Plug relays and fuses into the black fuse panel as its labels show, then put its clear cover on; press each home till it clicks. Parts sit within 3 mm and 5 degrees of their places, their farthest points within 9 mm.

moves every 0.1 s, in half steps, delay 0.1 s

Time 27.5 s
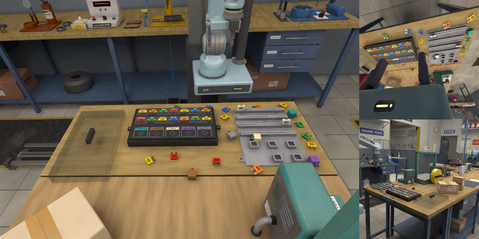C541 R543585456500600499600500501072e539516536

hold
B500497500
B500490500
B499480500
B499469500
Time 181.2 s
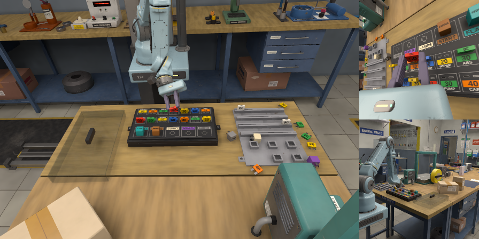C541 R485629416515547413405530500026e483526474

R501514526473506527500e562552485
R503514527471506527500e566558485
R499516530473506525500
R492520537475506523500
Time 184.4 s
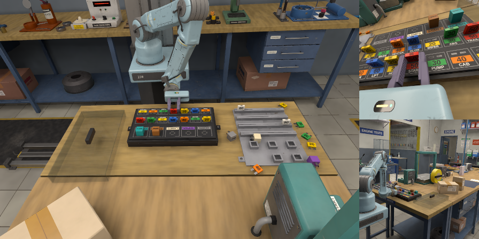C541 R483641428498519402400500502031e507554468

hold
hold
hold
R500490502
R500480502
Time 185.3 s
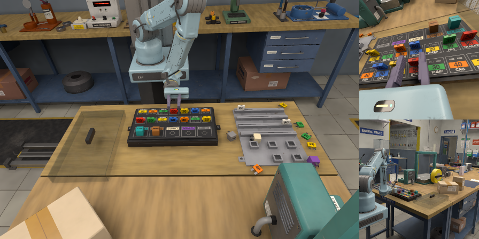C541 R484635427498520402400501502033e504545472

R546488469517490478500
R553492474521488474500e453448507
R557492476521488472500
R555494474521490470500
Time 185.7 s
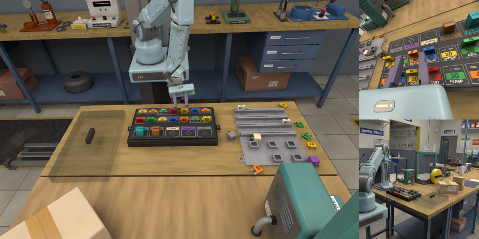C541 R494632421510531405402518496033e495534473

R557496474523490470500
R557496474525490471500
R557496474525490473500
R557498474525492475500
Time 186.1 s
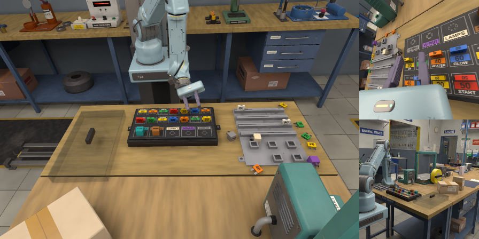C541 R507631415525543413409540494033e488529474

R557498474527492475500
R555500476527494475500e462498484
R555502476529494475500e460504479
R557502474531494475500e464510478
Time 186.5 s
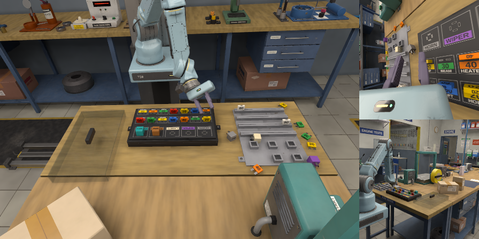C541 R519631409539553425418558499033e481528472

R557506474532496479500e469516474
R557508474532498481500e469522468
R557510474534500484500
R555510476536500488500
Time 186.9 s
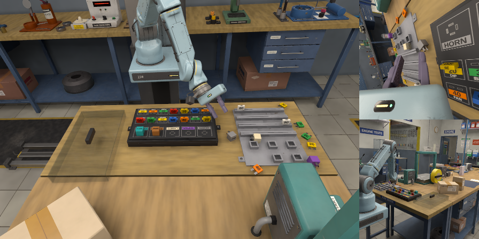C541 R532632403549563440428568512033e475533465

R557510476537500490500
R555510474537502494500
R557510474536504498500
R557512476536506500500
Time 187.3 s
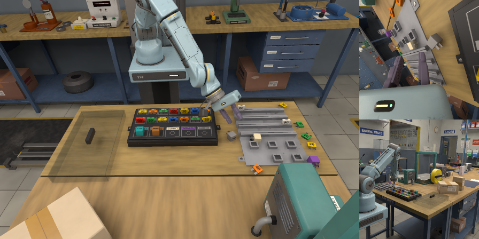C541 R543633398553573457432567530033e473540460

R557512476538506504500
R555512476538506506500
R551512477531506508500
R547510479529506507500
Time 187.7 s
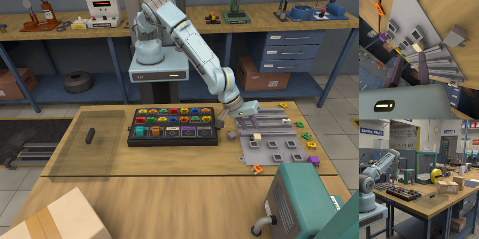C541 R555636393549584477432554550033e481552455

R540512482527504507500
R530516485523504507500
R521516492526522505500
R510508497536560500500
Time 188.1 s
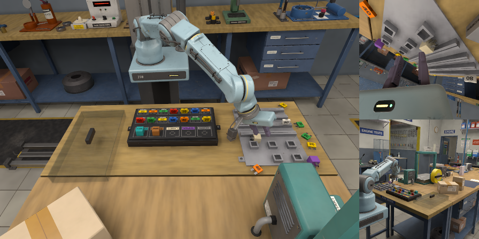C541 R564639389544590494433537564033e495573454

R502500500543588497500
R498498498543598497500
R500500500545598497500
R500500500545598495500
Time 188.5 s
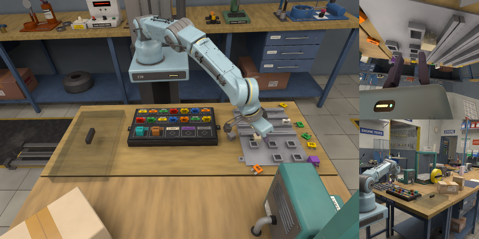C541 R565640389543590496488510599033e498573455

R500500500545598495500
R500498500545598497500
R500500500547598497500
R500500500545598495500
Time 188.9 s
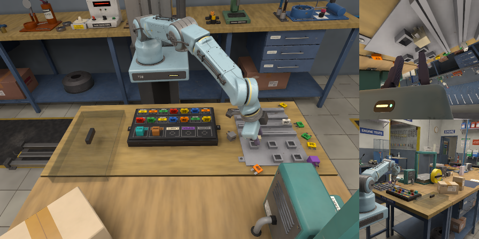C541 R565640389543590496558476578033e501573457

R500500500545598495500
R498498500545598497500
R500500500545596497500
R500500500545598495500
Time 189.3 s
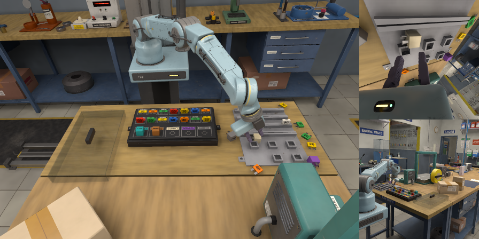C541 R565640389543590496590458508033e503572458

R500500498545598495500
R500500500545596495500
R500500500547598495500
R498500500547598497500
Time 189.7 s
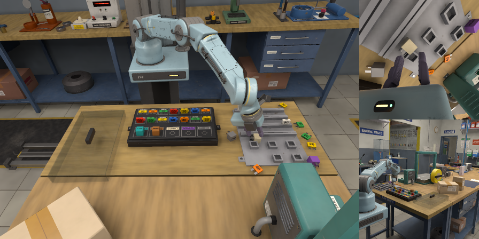C541 R565640389543590496565466433033e506573460

R500500500545596497500
R500500500543594495500
R500502500537580496500
R502506500518540498500
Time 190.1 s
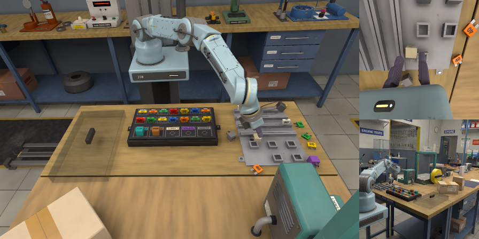C541 R565640389543590496509491401033e508573461

R502510500506512499500
hold
hold
hold
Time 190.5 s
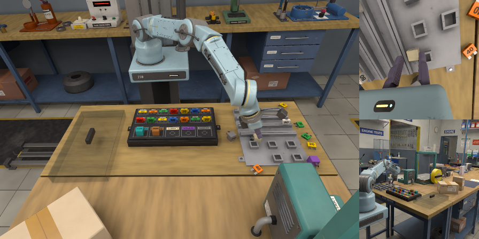C541 R565641389543590496491500400033e508574461

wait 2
R500510502498500502500e509500509
R500520504496500502500
R502522502
R500516500
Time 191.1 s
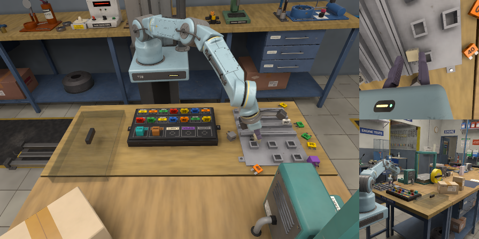C541 R565644389542590495491498400033e510575462

R500512500
R500508500
hold
hold
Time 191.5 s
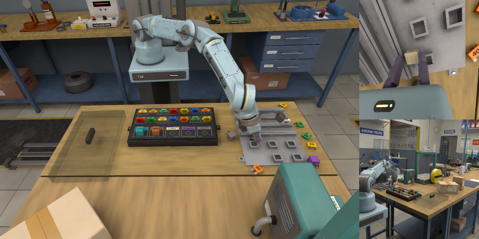C541 R565646389543590495491498400033e510576462

R500500500500500500482
hold
hold
hold
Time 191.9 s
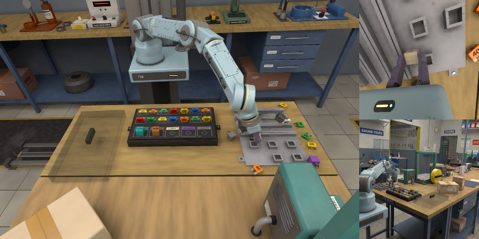C541 R565646390543590495491499400026e510576462

hold
hold
R498502496498502500500
hold
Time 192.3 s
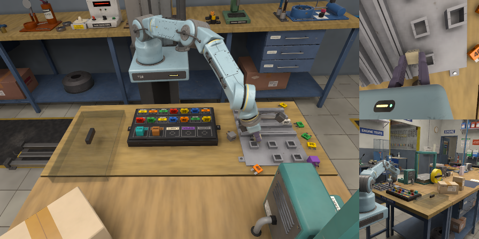C541 R566646390543590495491499400026e510576462

hold
R498480496
R494460495498498500500
R476450499498490502500
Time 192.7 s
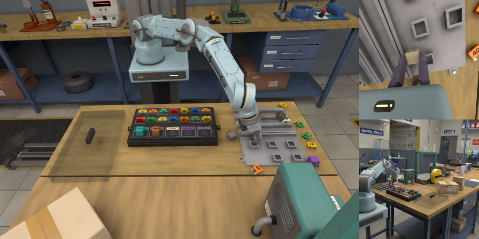C541 R566643390543590495491499400026e510575462

R453460503500482502500
R435468509502472502500
R418478513502466502500
R410484514502462502500
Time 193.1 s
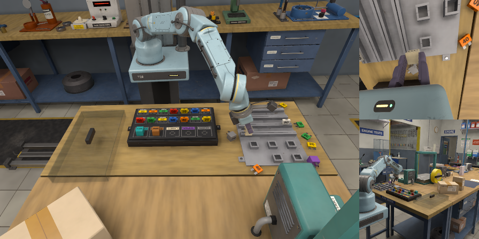C541 R554636391542591501507498400026e505565462

R410486514502462502500
R410494514504462500500
R412504512504462498500
R426512510502468498500
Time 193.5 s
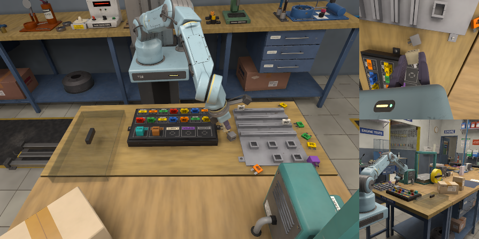C541 R532634394539591515538499408026e491555458

R445516510502476498500
R471512505502488500500
R490506501
hold
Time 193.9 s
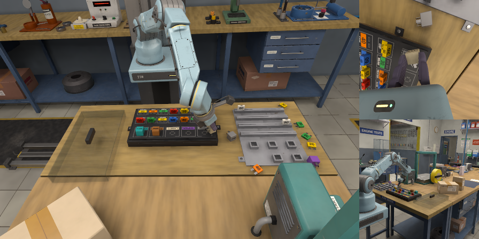C541 R525636395538590520548500412026e487555456

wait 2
R500502500
R500506500
R500508500
R500510500
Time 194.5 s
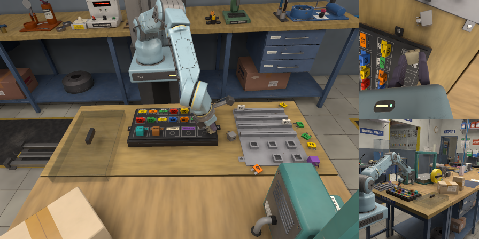C541 R525637395538590520548500412026e487556456

R500508500
R500508500
R500500500
hold
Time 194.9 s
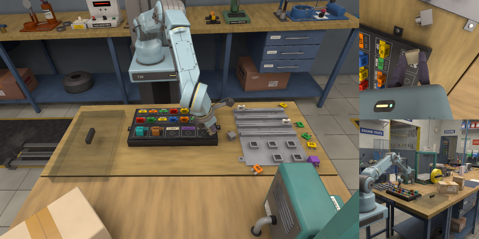C541 R525638395538590520548500412026e487556456

hold
hold
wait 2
R500500500500498500510
R500500500500498500505
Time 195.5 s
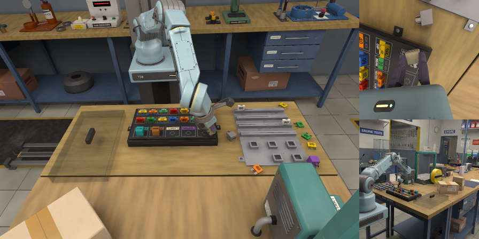C541 R525638395537590520549500413028e487557456

hold
hold
hold
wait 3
R500500498492500513500
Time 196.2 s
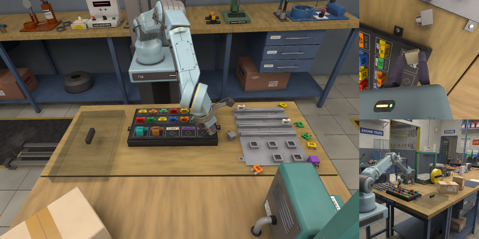C541 R525638395537590521549500413031e487557456

R500502498485500525500
R504500500483500530500
R498502498483502530500
R498502498483500530500
